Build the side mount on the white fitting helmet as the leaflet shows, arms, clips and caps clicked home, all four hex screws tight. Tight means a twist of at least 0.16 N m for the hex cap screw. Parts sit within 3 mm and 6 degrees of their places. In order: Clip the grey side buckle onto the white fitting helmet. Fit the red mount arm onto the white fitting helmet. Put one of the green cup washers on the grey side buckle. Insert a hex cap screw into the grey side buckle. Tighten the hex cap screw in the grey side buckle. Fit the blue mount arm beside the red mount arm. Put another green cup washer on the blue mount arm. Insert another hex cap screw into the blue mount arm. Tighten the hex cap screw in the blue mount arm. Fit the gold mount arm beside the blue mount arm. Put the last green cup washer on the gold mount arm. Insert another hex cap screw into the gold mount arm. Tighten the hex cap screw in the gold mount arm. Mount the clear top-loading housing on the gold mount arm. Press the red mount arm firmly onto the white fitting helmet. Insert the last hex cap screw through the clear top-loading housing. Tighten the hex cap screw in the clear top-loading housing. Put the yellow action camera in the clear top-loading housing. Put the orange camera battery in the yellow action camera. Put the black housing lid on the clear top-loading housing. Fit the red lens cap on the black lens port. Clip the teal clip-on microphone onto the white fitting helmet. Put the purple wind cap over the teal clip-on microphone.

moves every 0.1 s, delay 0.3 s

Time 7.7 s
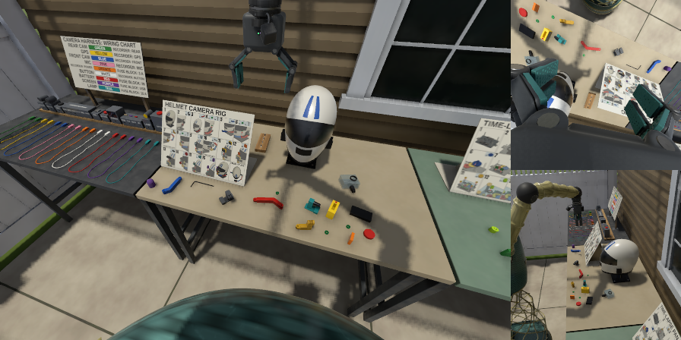C544 R507548378500600499403500522112e580463288 E513544

hold
B500500502
B500500508
B500500516
B500500523
R498500500 B500500531
B500500538
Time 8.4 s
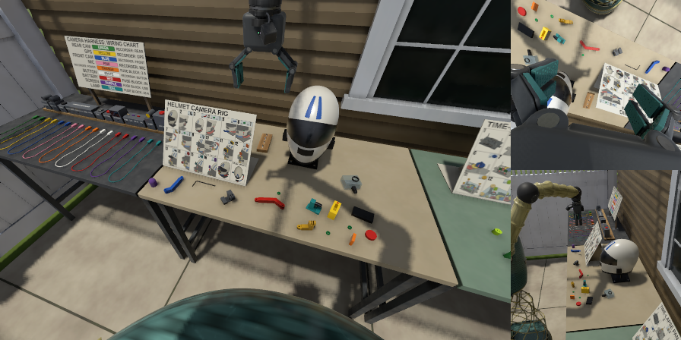C544 R507548378499600500403500522112e580463287 E513544

B500500545
R499500500 B500500552
B500500557
B500500562
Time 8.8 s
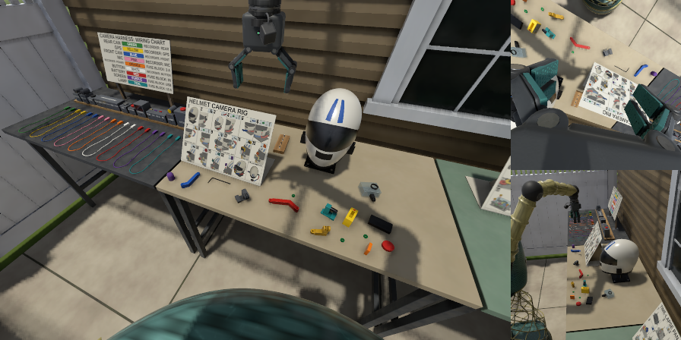C544 R506548378499600499403500522112e581463286 E513544

R499500500 B500500568
B500500572
B500500575
B500500579
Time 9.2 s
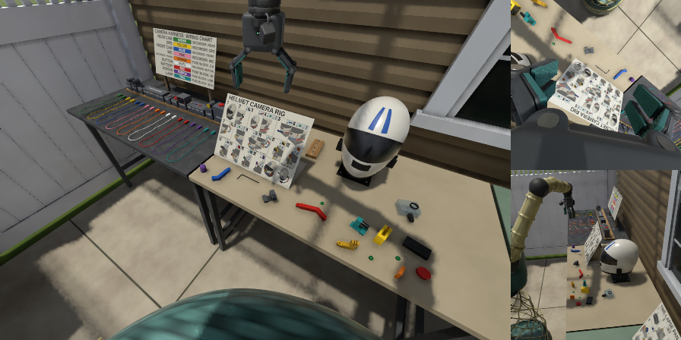C544 R506548378499600499403500522112e581463286 E513544

B500500580
R499499499 B500500582
B500500582
B500500582
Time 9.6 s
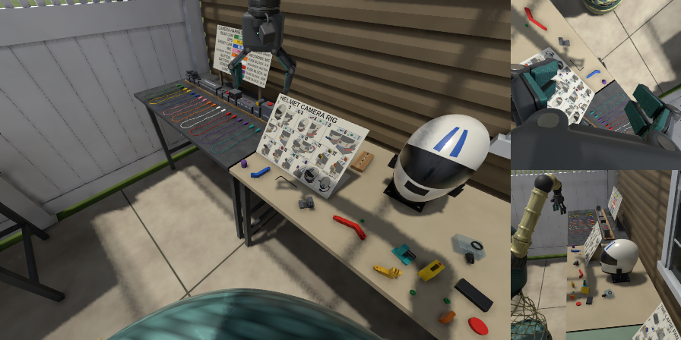C544 R506549378500600499403500522112e581463285 E513544

B500500581
R500500500 B500500580
B500500577
B500500575
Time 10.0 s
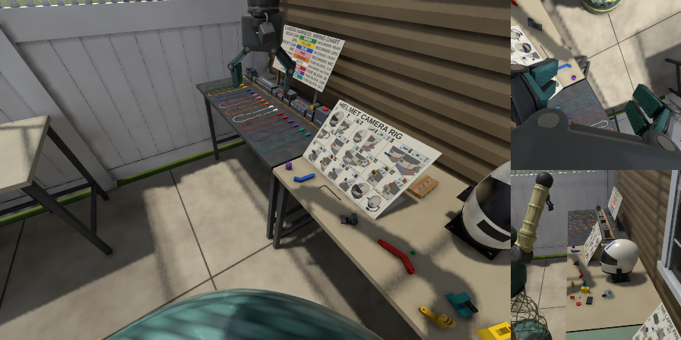C544 R506548378500600499403500522112e581463285 E513544

B500500570
B500500565
B500500561
B500500557
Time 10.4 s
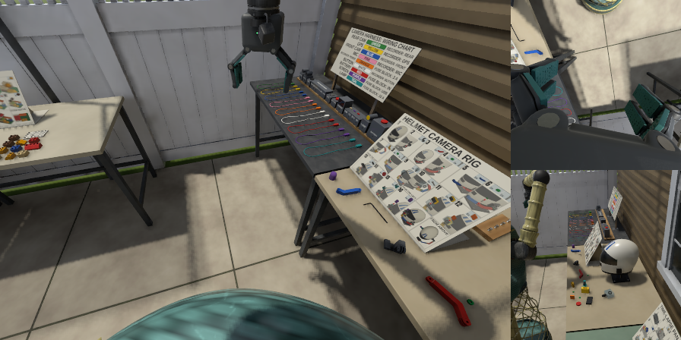C544 R506549378500600499403500522112e579463288 E513544

B500500549
R501500499 B500500542
B500500536
B500500529
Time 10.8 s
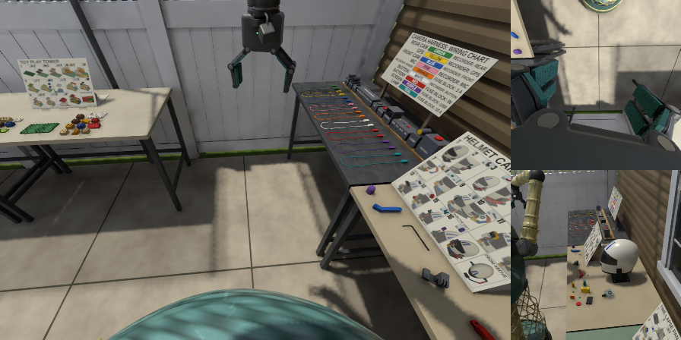C544 R506549378500600499403500522112e580463286 E513544

B500500521
R501500500 B500500513
B500500506
B503500501
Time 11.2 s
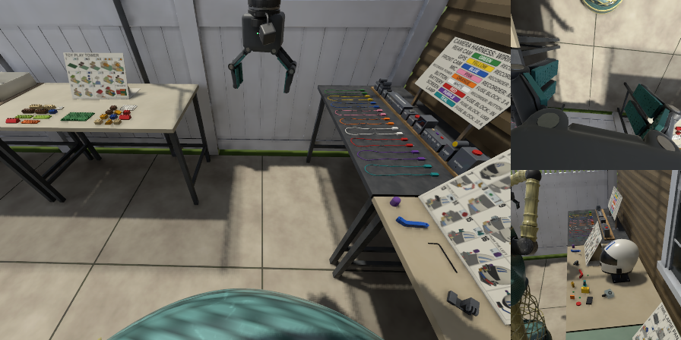C544 R506549378500600499403500522112e580463287 E513544

B510500499
B518500499
B526500500
B533500500
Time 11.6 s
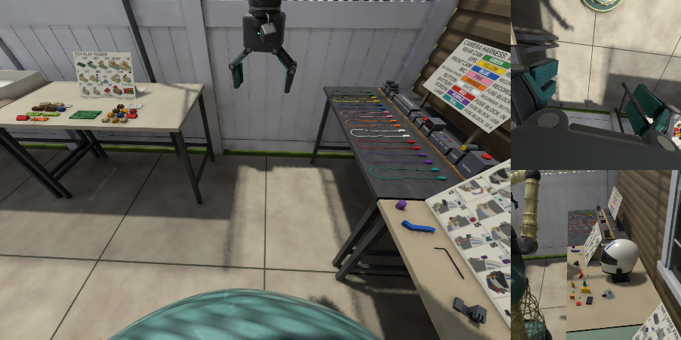C544 R507548378500600500403500522112e579463288 E513544

B539500499
B546500499
B552500500
B557500500
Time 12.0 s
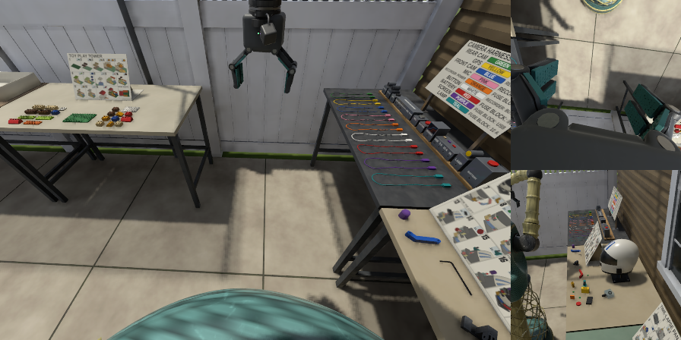C544 R507549378500600500403500522112e579463288 E513544

R500500501 B561500500
B563500500
B567500500
B569500500
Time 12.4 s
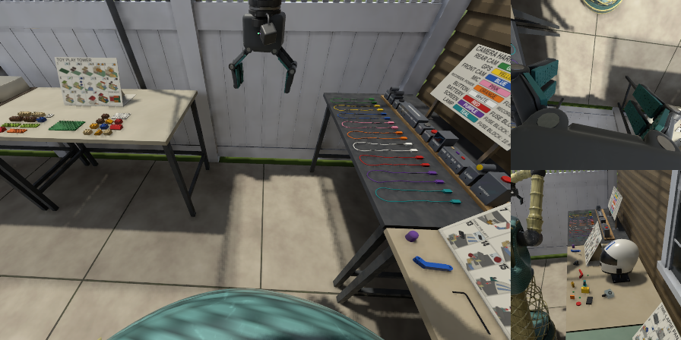C544 R507549378500600500403500522112e579463284 E513544

B570500500
B570500500
B568500500
B565500500
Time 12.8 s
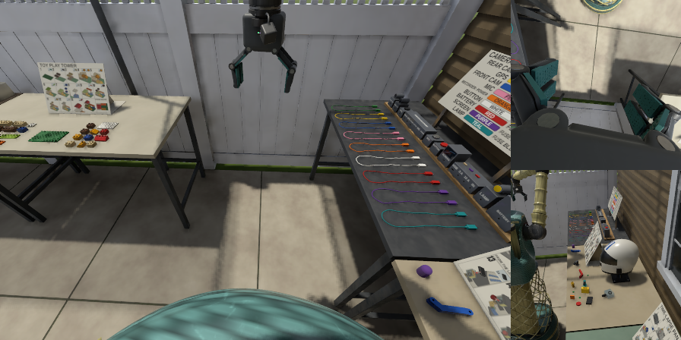C544 R507549378500600499403500522112e579463284 E513544

B563500500
B561500500
B555500500
B549500500
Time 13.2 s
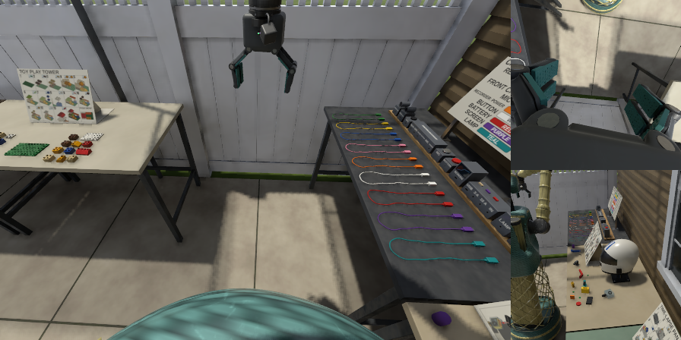C544 R507548378500600499403500522112e579463284 E513544

B544500500
B538500499
B530500500
B522500500
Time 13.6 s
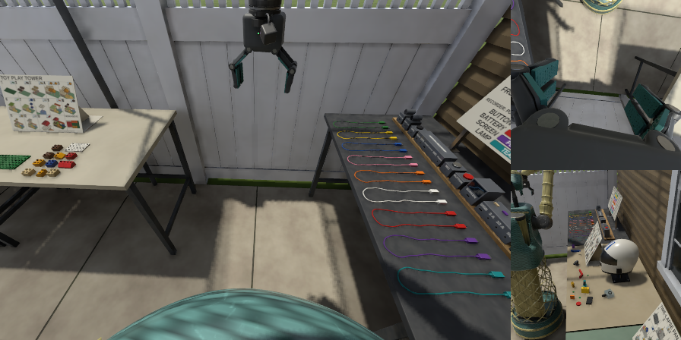C544 R507548378500600499403500522112e579463285 E513544

B515500500
B507500500
B502500498
B500500493
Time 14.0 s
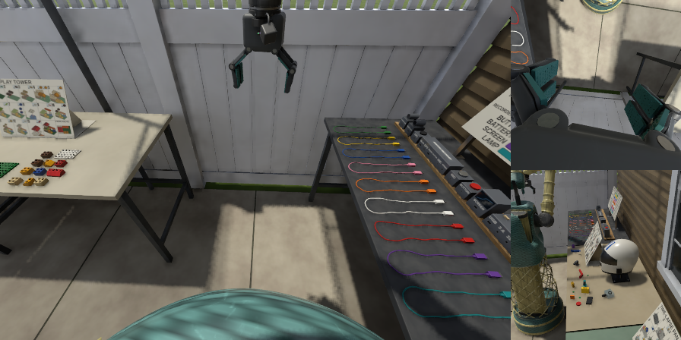C544 R507549378499600499403500522112e579463287 E513544

B500500487
B500500481
B499500475
R501500499 B499500469
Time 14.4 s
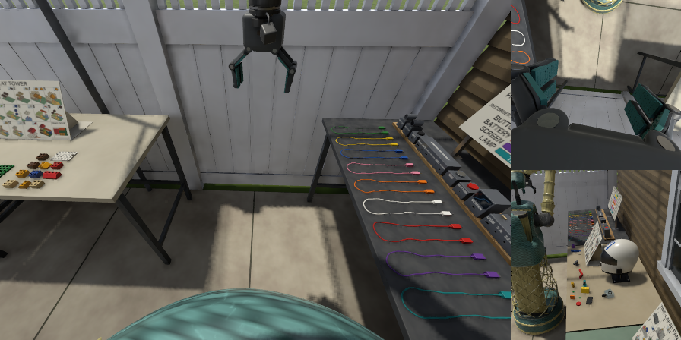C544 R507548378500600499403500522112e579463288 E513544

B500500463
B500500458
R501500501 B500500453
B500500448
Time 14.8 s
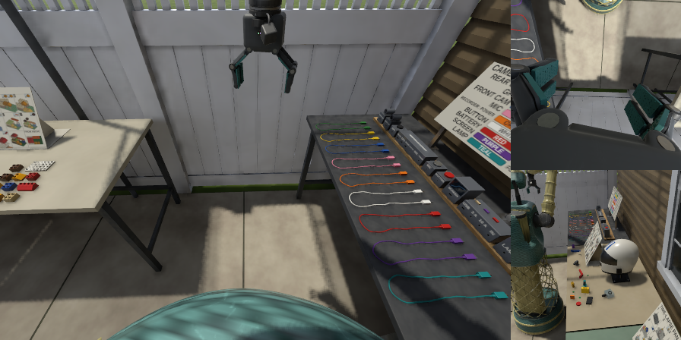C544 R507549378500600499403500522112e580463287 E513544

B500500443
B500500437
B500500434
B500500430
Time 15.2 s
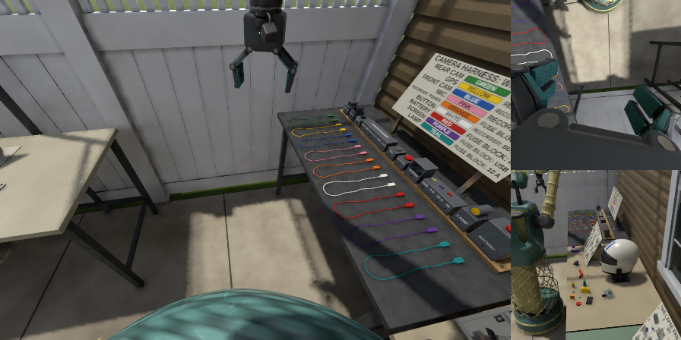C544 R507548378500600499403500522112e578463289 E513544

R500500499 B500500427
B500500424
B500500423
R500500500 B500500419
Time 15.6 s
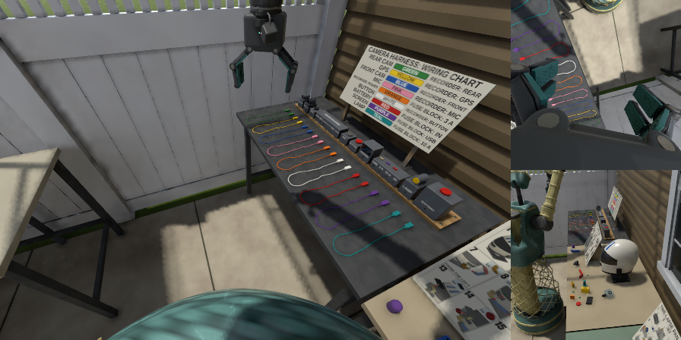C544 R507548378499600499403500522112e580463287 E513544

B500500418
B500500418
B500500416
B500500417
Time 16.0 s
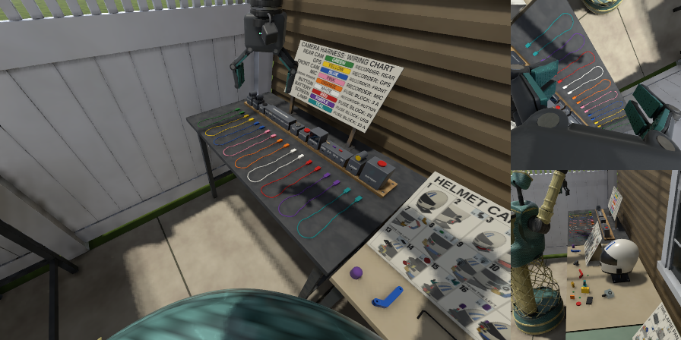C544 R507549378500600499403500522112e580463287 E513544

B500500415
B500500417
B500500418
B500500420
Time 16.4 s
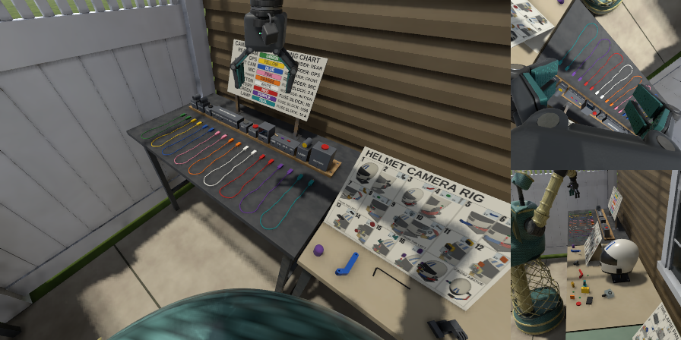C544 R507549378499600499403500522112e578463290 E513544

B500500420
B500500422
B500500427
B500500429
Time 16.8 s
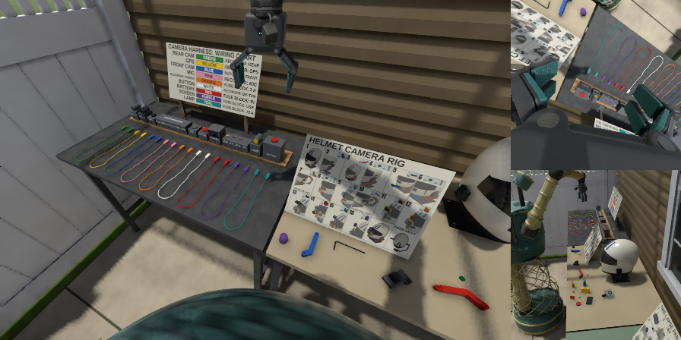C544 R507549378499600499403500522112e580463287 E513544

B500500433
B500500438
B500500442
B500500447
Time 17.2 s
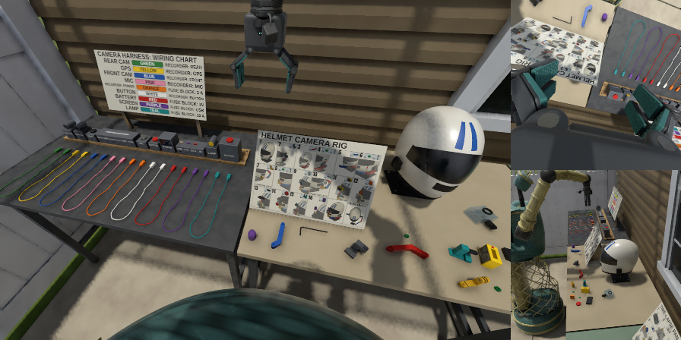C544 R507549378499600499403500522112e580463287 E513544

B500500450
R499499500 B500500456
B500500462
R498500500 B500500467
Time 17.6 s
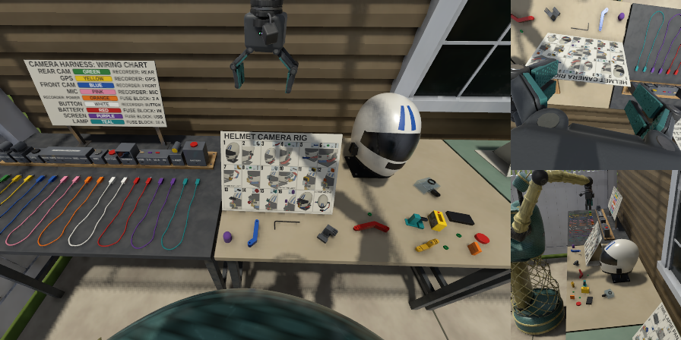C544 R507549378499600499403500522112e579463289 E513544

B500500473
B500500480
R499500500 B500500485
R498500500 B500500491
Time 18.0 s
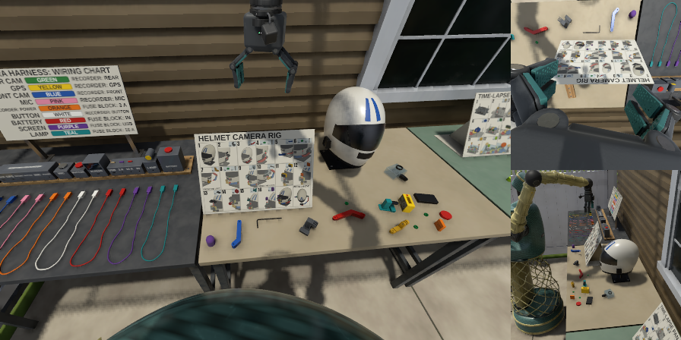C544 R507548378499600499403500522112e580463287 E513544

hold
hold
hold
E488498
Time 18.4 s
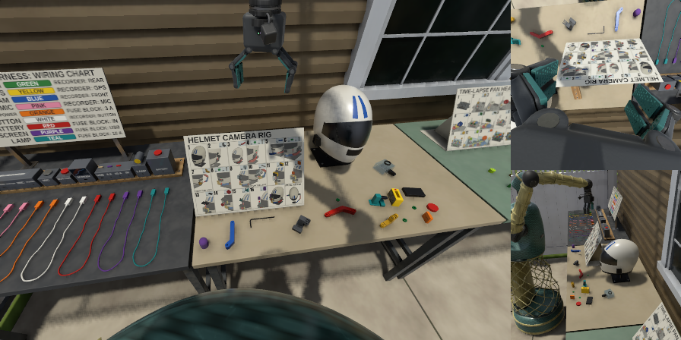C544 R507548378499600499403500522112e579463288 E513544

E461494
E431489
E410485
E409485
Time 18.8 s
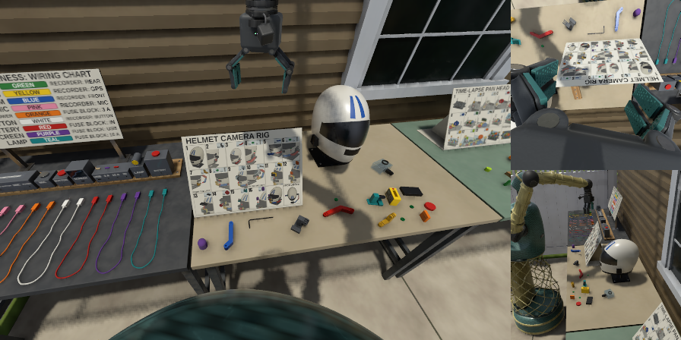C544 R503549378500600499402500520112e578463289 E511544

E430489
hold
hold
hold
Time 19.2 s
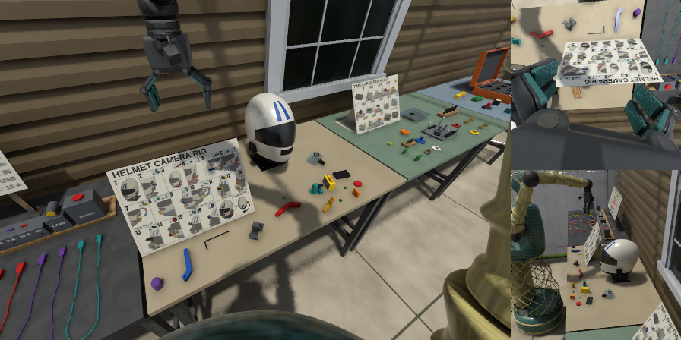C541 R451550369500600499401500484112e553464312 E491541

hold
hold
R500500500
hold
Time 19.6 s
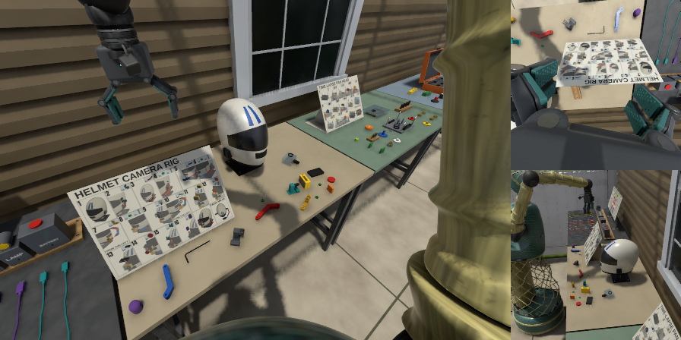C540 R438550363500600499403500475112e545464316 E485540

R502503500500502501500
R506509499500506501500
R511518497500512502500
R516528496499518504500
R523538495499524505460e515495492
R528546495498530506460
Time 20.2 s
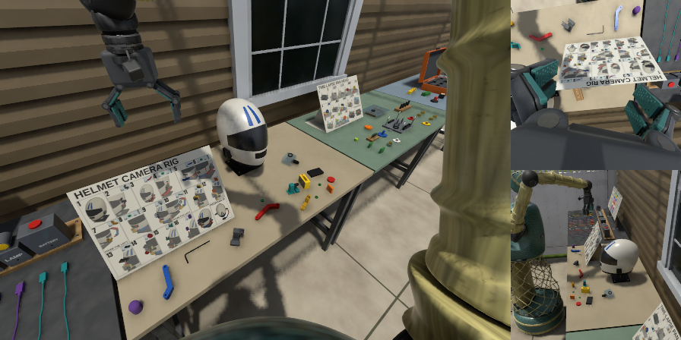C540 R440552363499600499402499479112e546464316 E485540

R529549494497532507460
R529550493497532506460
R530551493496532506467e503496492
R530550493496531506500e502498497
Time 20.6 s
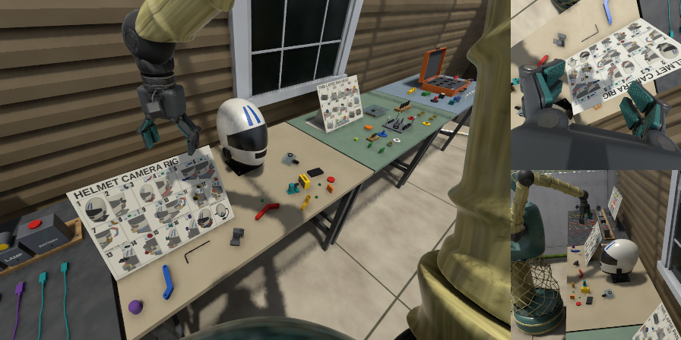C540 R450571361490600499403491521086e551461312 E485540

R531550494495531506500
R530550494495530506500
R529550493494530506500
R530551493493530506500
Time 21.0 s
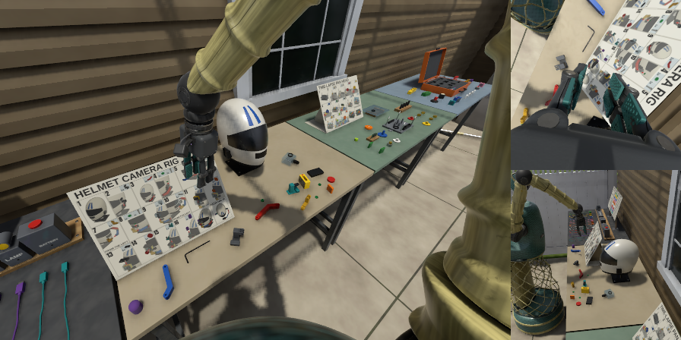C540 R463594357480598500425485565040e552460309 E485540

R530550494493529506500
R531552494493529506500
R528548494493527506500
R524541494494523505500
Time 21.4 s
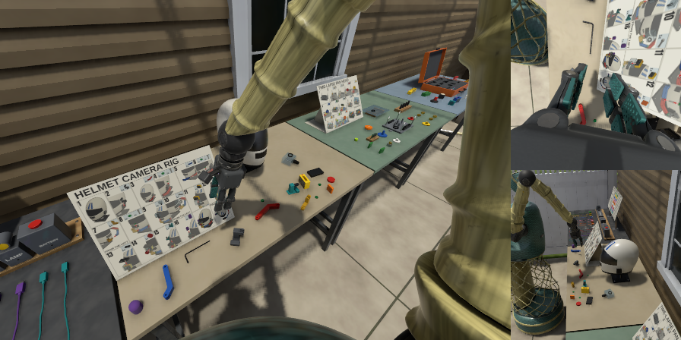C540 R476617355471596501464488593040e550462314 E485540

R519533495495517504500
R513522497497511502500
R507512498498507501500
hold
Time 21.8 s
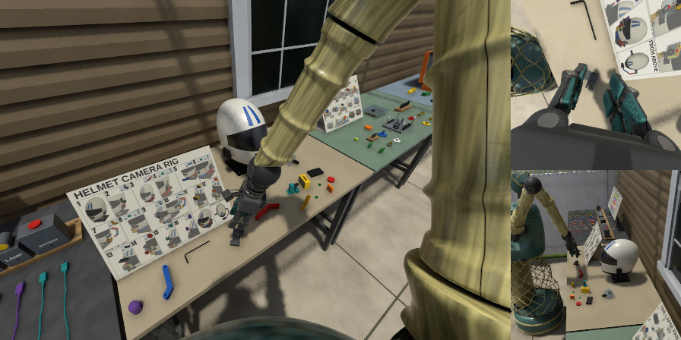C540 R488637352464593503502498600040e554472329 E485540

hold
hold
hold
R499503501
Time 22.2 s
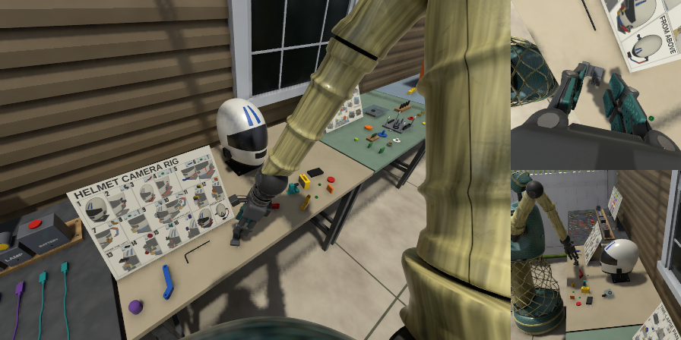C540 R491641351463593504511500599040e558478335 E485540

R499507501500499500500
R498512502
R497515502
R497518501501499500500
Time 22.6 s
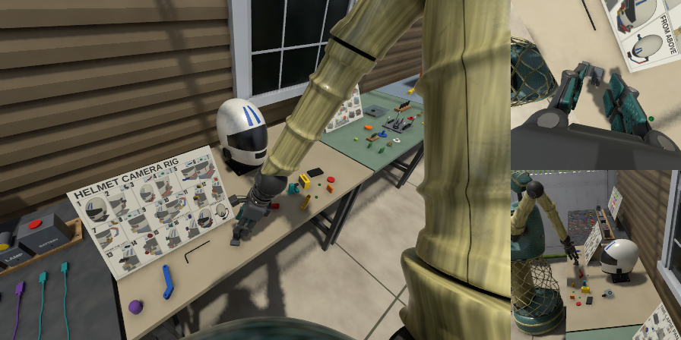C540 R490642352463593504511500599040e558478336 E485540

R497518501
R497517500
R497513500
R498509500
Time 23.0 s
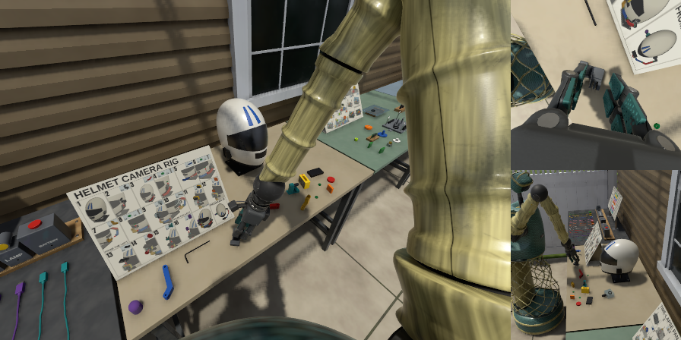C540 R489649352463593504509500600040e556483342 E485540

R498505500
R499503500
hold
hold
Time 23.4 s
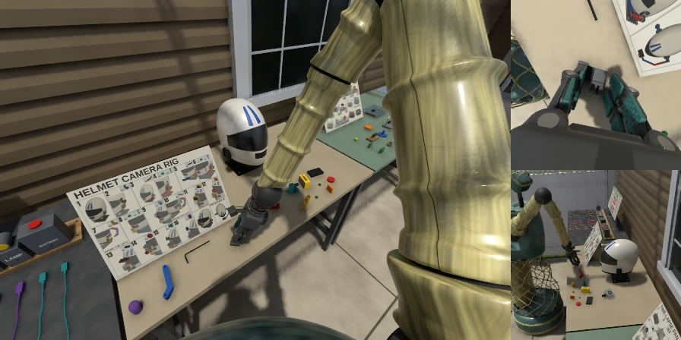C540 R488654352463593504509500600040e553489347 E485540

R500499499500500500460
hold
hold
hold
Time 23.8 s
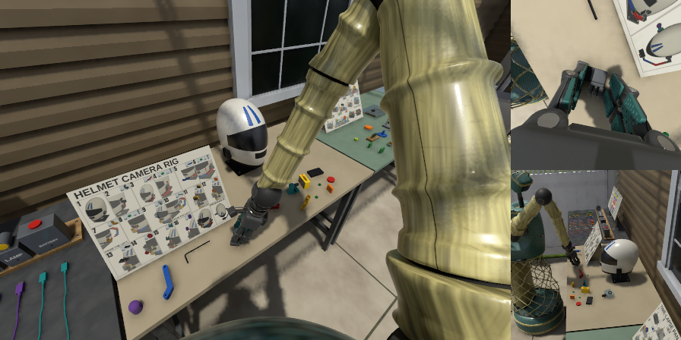C540 R488655352463593504509499600039e553489347 E485540

hold
hold
R500497500
R500493501
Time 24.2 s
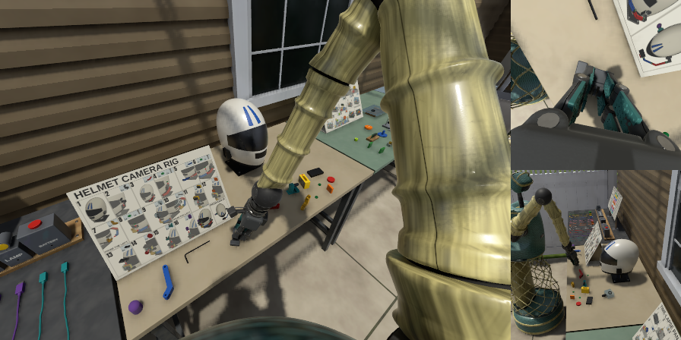C540 R488655352463593504509500600017e553489347 E485540

R503487505499501501500
R506482511497502503500
R511477522495503505500
R517474532494504507500
R522474541492505509500
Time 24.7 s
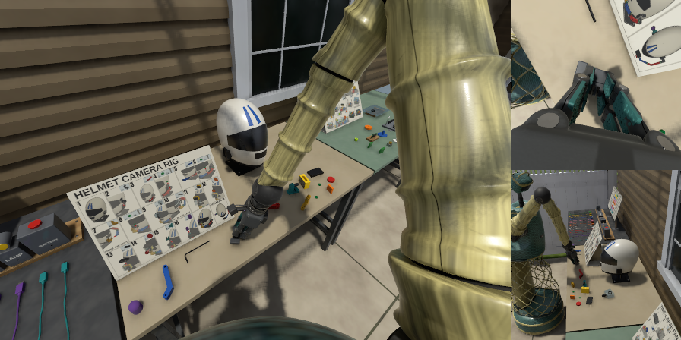C540 R489653353463593504509500600017e555487345 E485540

R525476546491506510500
R529478549490507511500
R531479549489507511500e564529496
R532480548489507511500e556531496
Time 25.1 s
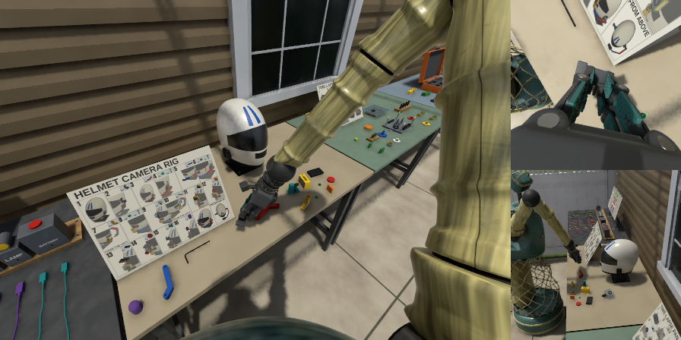C540 R496641366453588498515510598017e580488342 E485540

R532483547489508510500e545531498
R533485548487508510500
R533487548486508511500
R532489548486508511500
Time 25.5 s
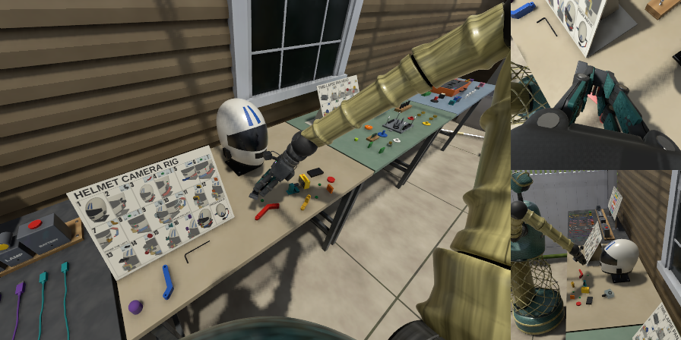C540 R509632388439578490522529593017e608500340 E485540

R532491549485509511500
R530492551483509512500e509537516
R526494551482508512500e502540521
R522495553480509512500
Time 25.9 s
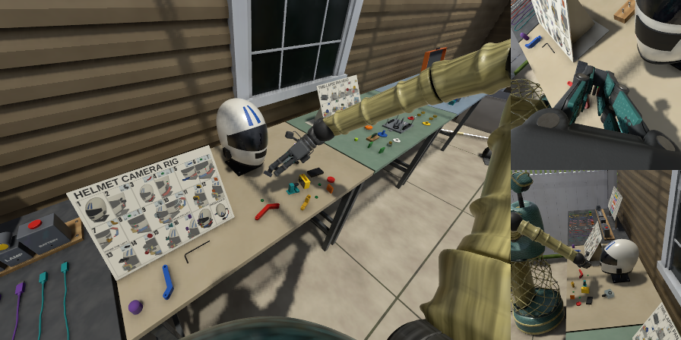C540 R524626409425564483526552582017e621513342 E485540

R515496555478509513500
R503497555477508513500e467543537
R492498553477507513500e453540539
R477496550476506512500e448543537
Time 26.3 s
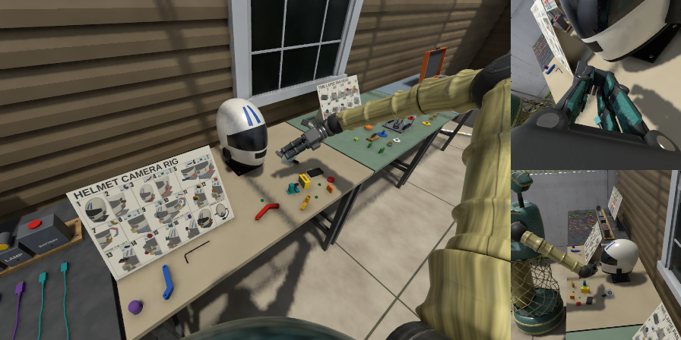C540 R538623432413545478524576560017e621529350 E485540

R466496547477505511500e450550532
R461496539480504510500
R460497531484503509500
R467497520489502506500
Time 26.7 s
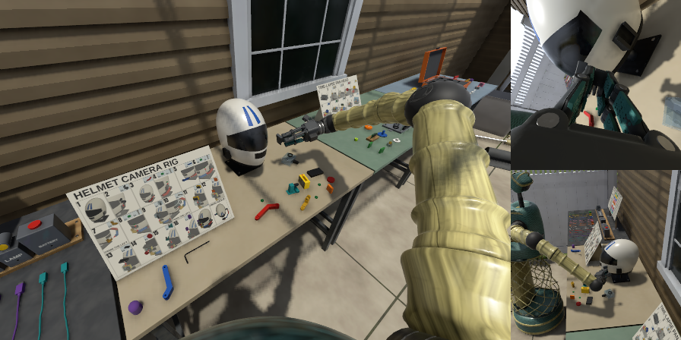C540 R538621455405520475513595527017e603548366 E485540

R476498511493501504500
R486499505
R493500502
hold
